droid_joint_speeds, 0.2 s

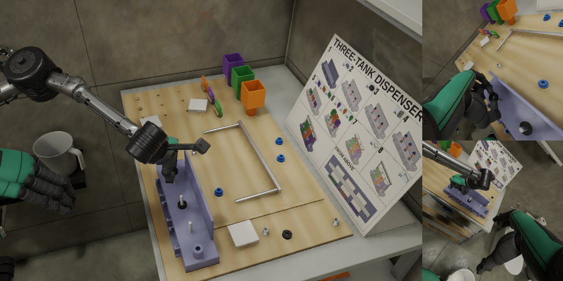R joints 138 47 -62 124 101 -112 79, 367 -110 281, 0 0 -100, 100 0 0, 96, tips 15 -12 123, 21 106 124, 4 106 125, -13 107 122, -28 104 102. L joints 127 12 -107 74 83 -105 126, 619 80 71, 3 -2 -100, -34 -94 1, 7, tips 18 -31 106, 18 -62 108, 7 -44 64, -10 -43 57, -22 -42 52. Torso joints 132. Base. Camera 531 -517 729, 22 70 -68, 96 -29 0

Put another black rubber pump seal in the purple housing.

[0.00, -0.01, 0.00, 0.00, 0.00, 0.00, 0.01, 0.00, 0.000, 0.000, 0.000, 0.000, 0.000, 0.000, 0.000, 0.000, 0.000, 0.000, 0.000, 0.000, 0.000, 0.000, 0.000, -0.03, 0.02, -0.01, 0.05, -0.03, 0.04, 0.05, 1.00, 0.000, 0.000, 0.000, 0.000, 0.000, 0.000, 0.000, 0.000, 0.000, 0.000, 0.000, 0.000, 0.000, 0.000, 0.000, 0.000, 0.000, 0.000, 0.00]
